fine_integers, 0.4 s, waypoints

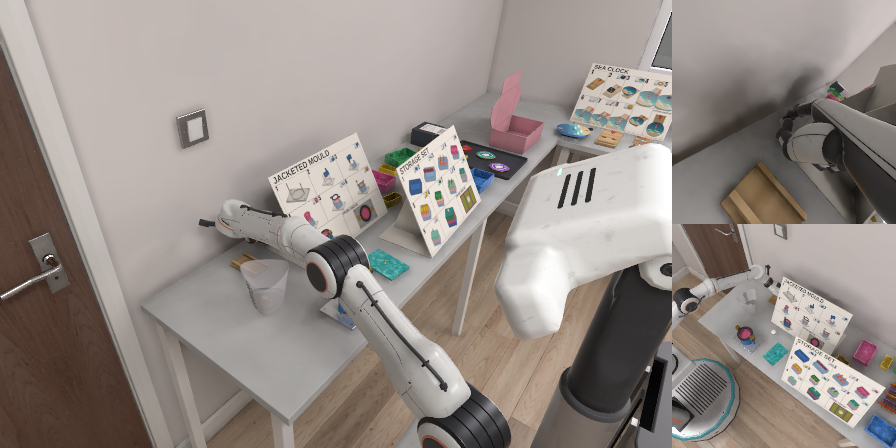R 848 -313 -1, 6 -16 -99, 35 -92 17, 0, tips 47 111 134, 41 157 172, 8 57 91, -14 53 83, -31 53 78. Base. Camera -30 474 879, 50 -66 -56, -80 -61 1
84789,-31280,-102,29299,5292,427,0,4652,11051,13447,4084,15729,17175,784,5712,9067,-1419,5339,8342,-3148,5333,7785,0,0,0

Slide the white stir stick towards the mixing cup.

84807,-30302,-335,29409,5298,383,0,4651,11048,13441,4083,15325,17375,785,5726,9087,-1432,5347,8381,-3089,5370,7803,1,3,1
